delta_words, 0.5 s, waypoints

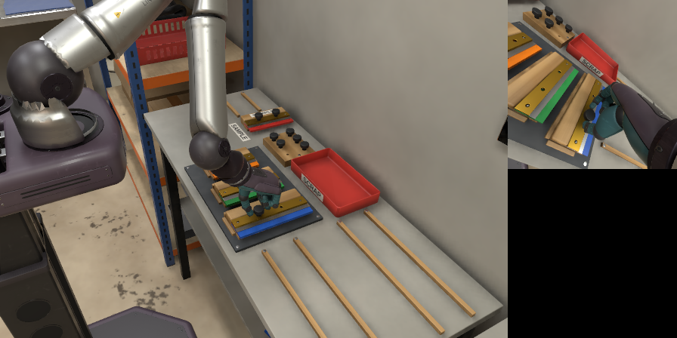R 13 649 698, 0 100 0, 89 0 45, 18, tips 15 24 124, 15 69 125, 7 45 70, -10 42 63, -21 41 56. Base. Camera 1552, 0 61 79, 100 0 0

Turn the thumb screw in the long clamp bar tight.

R down 1 near 1 close 7t500505500i500496500m500499503r500498503l500499503
